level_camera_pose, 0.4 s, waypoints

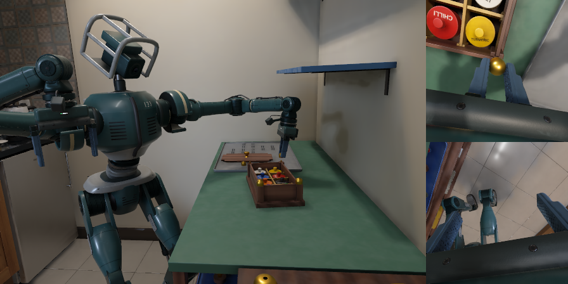R -362 173 691, 0 100 0, -80 0 -60, 110. L 277 331 1191, -17 99 0, -2 0 100, 23. Base. Camera 443, -1 22 98, 100 5 0
R410543423500600500420500440110 L569583548483599500498500600023 B500500500

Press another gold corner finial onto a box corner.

L569586548483599500498500600000
